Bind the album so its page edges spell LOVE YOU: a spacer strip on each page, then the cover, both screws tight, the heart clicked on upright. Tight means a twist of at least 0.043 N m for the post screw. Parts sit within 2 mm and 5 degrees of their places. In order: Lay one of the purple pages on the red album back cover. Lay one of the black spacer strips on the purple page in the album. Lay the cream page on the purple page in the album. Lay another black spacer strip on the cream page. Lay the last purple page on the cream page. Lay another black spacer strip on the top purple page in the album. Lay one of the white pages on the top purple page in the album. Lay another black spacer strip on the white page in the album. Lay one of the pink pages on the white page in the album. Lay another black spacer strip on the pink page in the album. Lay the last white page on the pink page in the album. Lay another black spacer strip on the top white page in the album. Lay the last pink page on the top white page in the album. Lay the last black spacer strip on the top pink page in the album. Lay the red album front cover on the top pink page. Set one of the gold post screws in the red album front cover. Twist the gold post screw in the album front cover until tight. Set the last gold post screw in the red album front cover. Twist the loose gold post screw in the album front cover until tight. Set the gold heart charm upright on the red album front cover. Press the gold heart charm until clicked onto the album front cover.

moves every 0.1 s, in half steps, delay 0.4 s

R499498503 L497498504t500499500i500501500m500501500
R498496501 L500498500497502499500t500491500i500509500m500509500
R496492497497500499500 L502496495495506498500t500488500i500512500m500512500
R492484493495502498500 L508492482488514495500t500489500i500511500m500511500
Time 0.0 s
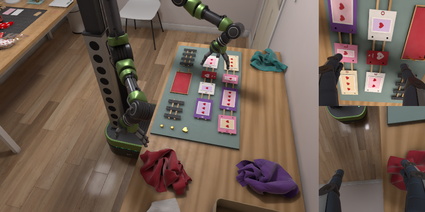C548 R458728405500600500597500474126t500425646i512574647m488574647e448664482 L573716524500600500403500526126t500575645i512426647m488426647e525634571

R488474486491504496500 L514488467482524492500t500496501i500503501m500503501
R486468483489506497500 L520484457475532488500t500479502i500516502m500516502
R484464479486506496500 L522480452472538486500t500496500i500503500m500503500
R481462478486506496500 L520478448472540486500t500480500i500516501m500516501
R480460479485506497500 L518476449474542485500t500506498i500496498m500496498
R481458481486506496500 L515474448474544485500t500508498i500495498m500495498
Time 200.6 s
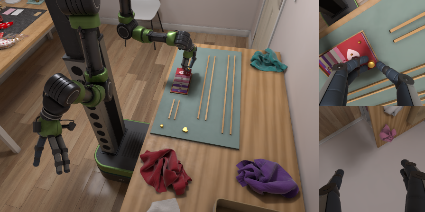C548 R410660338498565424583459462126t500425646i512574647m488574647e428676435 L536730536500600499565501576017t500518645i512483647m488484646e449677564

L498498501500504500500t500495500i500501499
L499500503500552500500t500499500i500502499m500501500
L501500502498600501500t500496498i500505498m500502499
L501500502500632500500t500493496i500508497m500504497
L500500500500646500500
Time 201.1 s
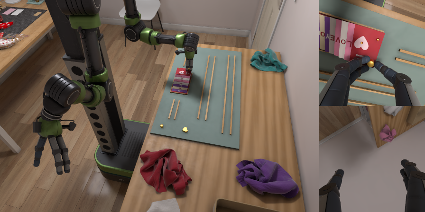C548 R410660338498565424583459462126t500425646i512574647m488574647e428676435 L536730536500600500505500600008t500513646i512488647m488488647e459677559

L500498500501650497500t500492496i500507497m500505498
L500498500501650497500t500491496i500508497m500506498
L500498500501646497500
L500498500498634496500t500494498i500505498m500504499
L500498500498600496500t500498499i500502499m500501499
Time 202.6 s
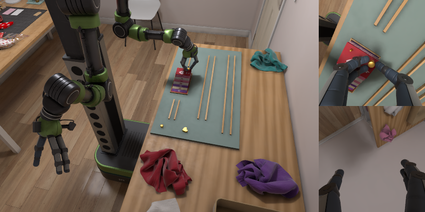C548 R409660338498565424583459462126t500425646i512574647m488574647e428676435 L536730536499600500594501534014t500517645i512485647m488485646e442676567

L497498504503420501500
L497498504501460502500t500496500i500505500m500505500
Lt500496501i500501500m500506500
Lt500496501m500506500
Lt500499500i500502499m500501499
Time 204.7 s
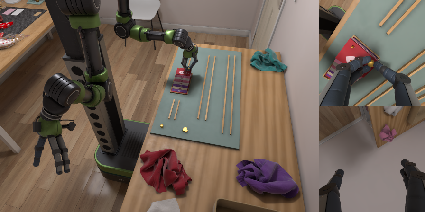C548 R410660338498565424583459462126t500425646i512574647m488574647e428676435 L537730536498600500596502529005t500512645i512490646m488491646e444677566

L500500504498408501500t500504499i500497499m500496499
L500500504500374500500t500505500i500495500m500493500
L500498504501358497500
L500498504501352497500t500501500m500496500
L500498504501350497500m500499500
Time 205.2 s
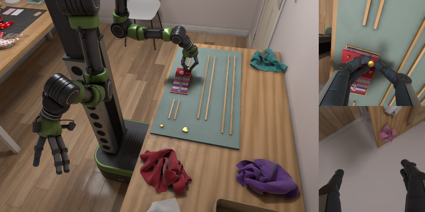C548 R409660338498565424583459462126t500425646i512574647m488574647e428676435 L537730536499600500600501500010t500515645i512487647m488488647e439676567

L499498503502348499500
L497498504502362499500t500496500i500505500m500505500
L496498502503400501500
L497498504501442502500t500496500i500505500m500505500
L496500502501474502500t500496500i500506500m500505500
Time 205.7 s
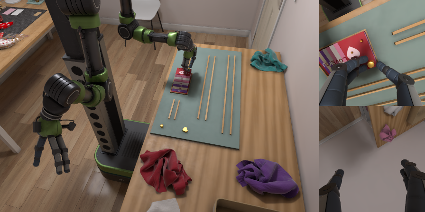C548 R410660338498565424583459462126t500425646i512574647m488574647e428676435 L536730536500600499557501582019t500518645i512483647m488482647e449677564

L499500503498504501500t500496500i500501500m500505500
L499500503498552501500t500496500m500502500
L501500502500598500500t500498499i500504498m500502499
L500500500500632500500t500495497i500508497m500504498
L500500500502646499500t500492496i500510497m500507497
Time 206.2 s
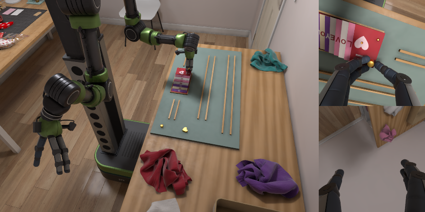C548 R410660338498565424583459462126t500425646i512574647m488574647e428676435 L536730536500600500505500600008t500513645i512488647m488488647e459677559

L500498500499650498500t500491496i500508497
L500498500499650498500
L500498500499646498500
L500498500500634496500t500494497i500505498m500504498
L500498500500600496500t500498499i500502499m500501499
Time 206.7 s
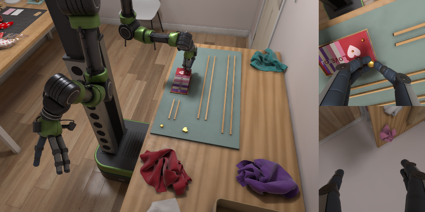C548 R410660338498565424583459462126t500425646i512574647m488574647e428676435 L537731536499600500569501572005t500512645i512490647m488490646e450677563

L500498500498554496500t500501500i500499500m500499500
L501498502498488496500t500502500i500498500m500498500
L499498503497432499500t500503500i500497500m500497500
L500498504499390498500t500504500i500496500m500496500
L500498504500366500500m500496500
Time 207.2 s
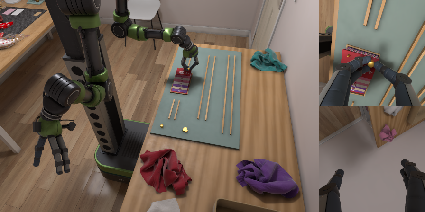C548 R410660338498565424583459462126t500425646i512574647m488574647e428676435 L537731536499600501600501491006t500513645i512490647m488490646e439676567

L500498504501354497500i500496500m500496500
L502498504501350497500
L499498503501348497500
L497498504502350499500t500500501i500502500m500501501
L497498504501380502500t500496501i500505500m500504501
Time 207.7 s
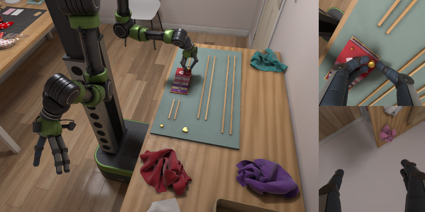C548 R409660338498565424583459462126t500425646i512574647m488574647e428676435 L536731536499600500590501543015t500518645i512485647m488485646e442676567

L497498504501420502500
Lt500495500i500505500m500506500
Lt500494500i500501500m500506500
L498500501500528500500t500494500m500506500
L501500502500576500500t500498499i500503499m500503499
